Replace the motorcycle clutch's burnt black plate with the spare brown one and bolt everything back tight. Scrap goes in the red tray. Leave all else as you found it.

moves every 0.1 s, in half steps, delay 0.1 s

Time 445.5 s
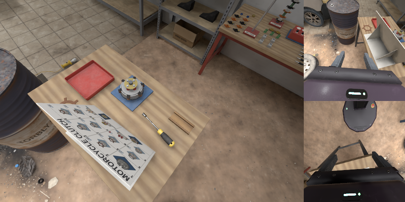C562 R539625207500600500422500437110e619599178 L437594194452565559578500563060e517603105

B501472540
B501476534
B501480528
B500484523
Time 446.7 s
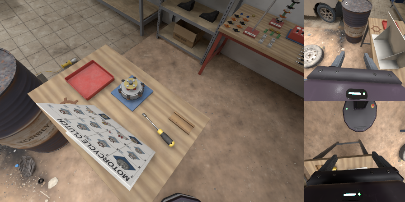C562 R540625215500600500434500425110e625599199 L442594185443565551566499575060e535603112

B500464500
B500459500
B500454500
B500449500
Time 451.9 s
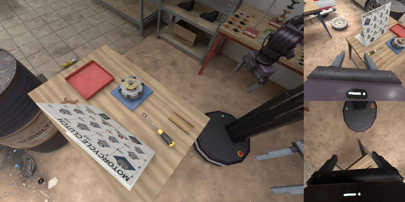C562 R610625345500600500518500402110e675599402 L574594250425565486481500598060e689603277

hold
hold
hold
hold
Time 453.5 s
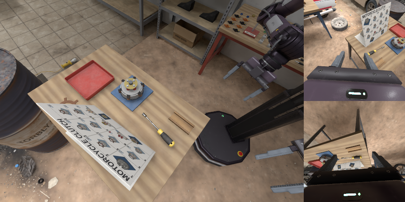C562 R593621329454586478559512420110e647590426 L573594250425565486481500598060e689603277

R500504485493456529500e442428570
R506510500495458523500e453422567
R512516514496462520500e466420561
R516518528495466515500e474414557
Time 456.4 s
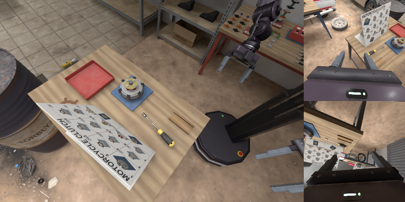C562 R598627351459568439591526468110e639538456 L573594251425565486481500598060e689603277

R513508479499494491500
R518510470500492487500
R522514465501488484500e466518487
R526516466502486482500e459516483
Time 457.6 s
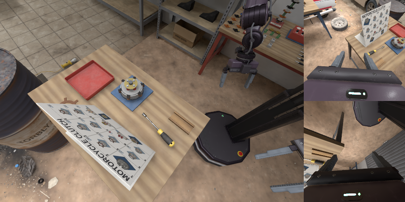C562 R606637347504592460600494495110e612541442 L573594251425565486481500598060e689603277

R467496559540498498500e450470461
R462490561539500502500e458468468
R463482557534502505500e465464470
R465480550530504505500e471470472
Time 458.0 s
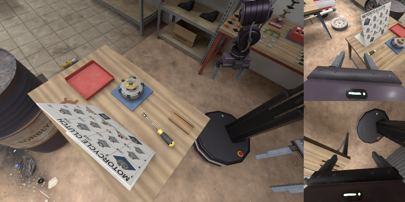C562 R598636359504599485600495494110e605536437 L573594251425565486481500598060e689603277

R473482538523504505500e478478478
R482488524515502505500e484484484
R492494512e492490491
hold
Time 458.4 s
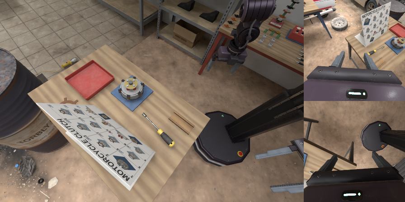C562 R592633367500600499600500492110e600530432 L573594251425565486481500598060e689603277

hold
hold
R503498499
L500494500499502502500
L492486504496506505500
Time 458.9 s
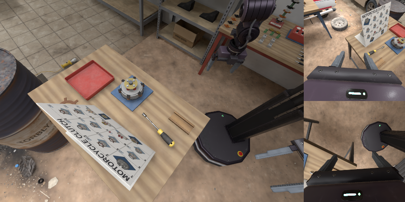C562 R592633367500600500600500492110e600530432 L573593251425564486482500598060e688603278

L485478508491508508500
L481470513488512511500
L477462518485516514500
L471454524482522515500
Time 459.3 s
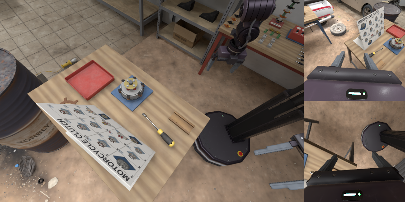C562 R592633367500600499600500492110e600530432 L569588253420559488489506599060e688603272

L469448530479526519500
L469442538476528522500e483494442
L470438547472530522500e483490423
L475440553469534524500e478486426
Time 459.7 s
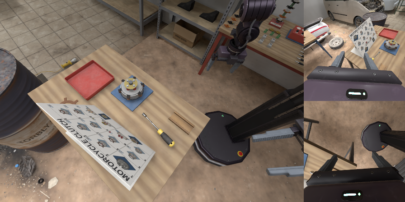C562 R592633367500600499600500492110e600530432 L561575262410543497509526596060e683602259

L479442560469538524500e476480425
L484446569467540523500e474474423
L493454573463542524500e477468419
L503466575461544523500e478460417
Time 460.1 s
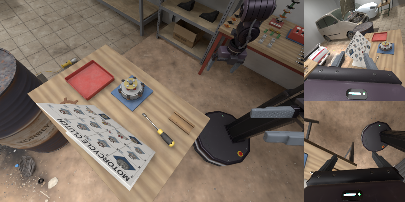C562 R592633367500600500600500492110e600530432 L557564277405528515529553580060e679596242

L512476573462546521500e478452417
L520488569460548519500e480442418
L526504563459548516500e482434419
L534518553458546512500e487426422
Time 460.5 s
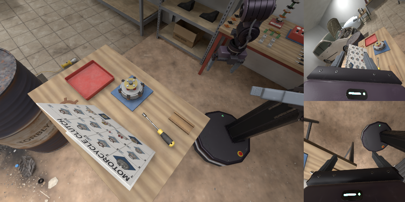C562 R592633367500600499600500492110e600530432 L560561292412524540542578547060e675584224

L541528542459546510500e492418426
L547534532462546509500e497412432
L551540516462546507500e501410437
L554542501465544506500e509406446
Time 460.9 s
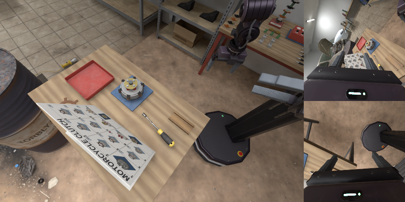C562 R592633366500600500600500492110e600530432 L569569299427534559546589506060e675565209

L556542489467542504500e514406456
L559540475472540504500e521406467
L558534462476538503500e529408474
L558526451479534502500e533414483
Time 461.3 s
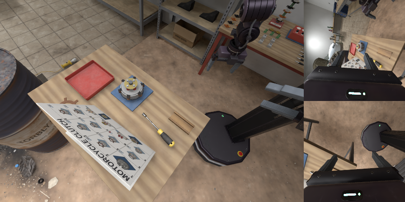C562 R592633366500600500600500492110e600530432 L581578294446546570540588473060e680543200

L558518445483530501500e543420491
L557510440487526500500
L556504438489522501500
L555496440494518500500e547442511
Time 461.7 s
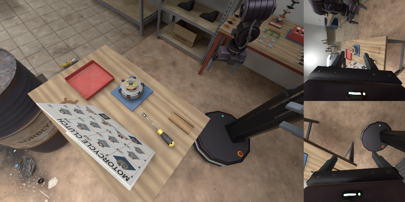C562 R592633366500600500600500492110e600530432 L593580280459554574532584456060e691525200

L554490442497514501500e551454516
L549484444499512504500e551464518
L547482452501510504500e546470519
R501498503 L545480458503508503500e542474520
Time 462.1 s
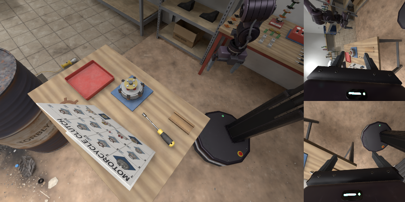C562 R592633366500600500600500492110e600530432 L604577268465554577526584453060e703515204

L541480463503506503500e538478520
L535480469503504505500e536484520
L531480474504504506500e530488518
L527484481505502504500e525490514
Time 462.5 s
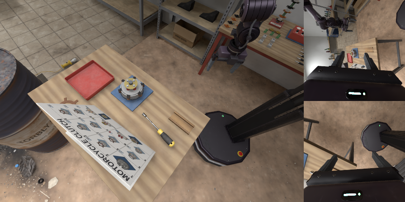C562 R592633366500600500600500492110e600530432 L612573260466550579521586454060e712510209

L521486486503500503500e519494512
L516490490501502503500
L512494495501502503500
L505496497
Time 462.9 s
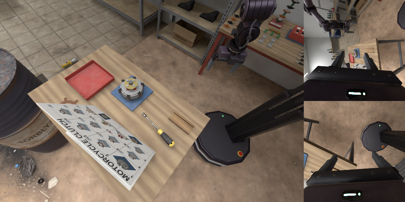C562 R592632366500600500600500492110e600530432 L615571258466548580519588456060e716508211

hold
hold
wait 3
L503500505
hold
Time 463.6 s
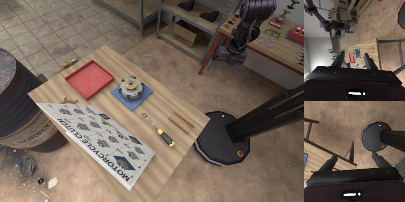C562 R592632366500600500600500492110e600530432 L615571257465548581519588456060e716508212

hold
L501498503
B501497502
B503490507
B505481514
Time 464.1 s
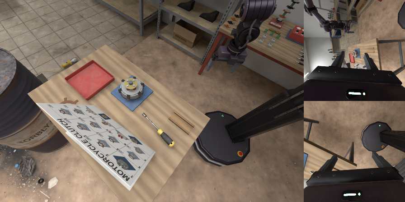C562 R592632366500600500600500492110e600530432 L615571258465548581519588456060e716508212

R499502508500500500500 B507471521
B510462527
B513454533
B515449537
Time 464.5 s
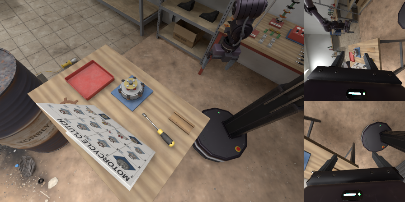C562 R584632373500600500600500499110e584530441 L615571266460548578522588457060e718508231

B516444540
B517441543
R503498499 B518439545
B518440544
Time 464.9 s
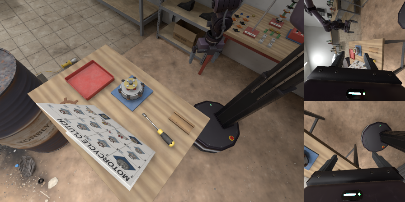C562 R567633383500600500599500512110e558530449 L611571281450548572527588461060e719508259

B518441543
B517444541
B515448538
B513454533
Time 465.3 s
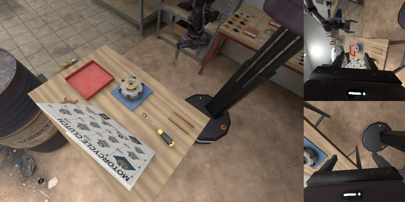C562 R548633390500600500597500525110e531530455 L605571295441548565532588464060e715508287

B510461528
B508470522
B506479516
B503488509
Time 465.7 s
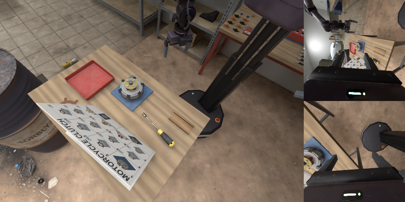C562 R536633394500600500595500532110e517530457 L601571304436548560535588467060e712508302

B502495505
B506493507
B514486515
B523477525
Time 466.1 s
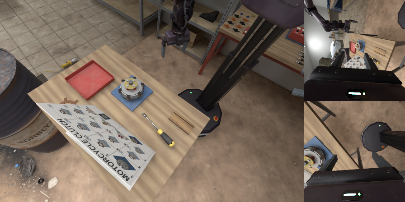C562 R534632393499600500594501535110e510530455 L601571304434548559535588468060e710508306

B530470532
B536463538
B540459543
B544456548
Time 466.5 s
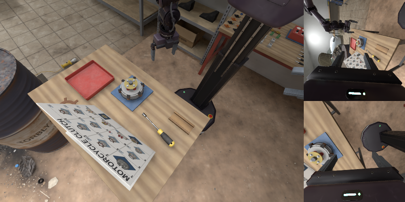C562 R518633387500600500590500543110e492530448 L592571305430548553538588471060e702509314

B546455550
B546455550
B544456548
B542459545
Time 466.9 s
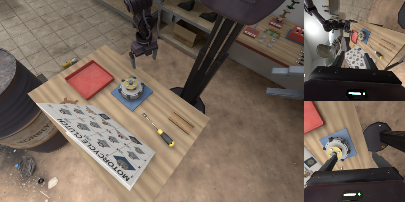C562 R493633374500600500583500556110e459530430 L579571303423548541542588477060e687508330

B538463540
B532468535
B524474528
B517482519
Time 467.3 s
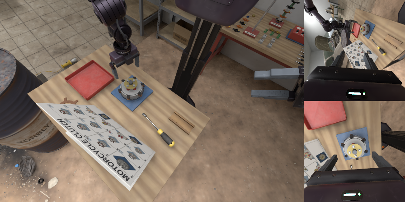C562 R472633358500600500575500567110e430530408 L567571300418548531545588483060e670508343

B510490510
hold
hold
hold
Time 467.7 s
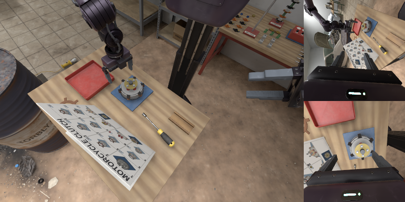C562 R469633355500600500573500569110e426530405 L565571299417548528546588484060e667508344

hold
hold
hold
hold
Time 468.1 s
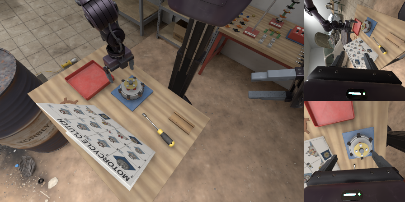C562 R470632355500600500573500569110e426530405 L566571299417548528545588484060e667508343

hold
hold
hold
R512498489500500500460 L500498500
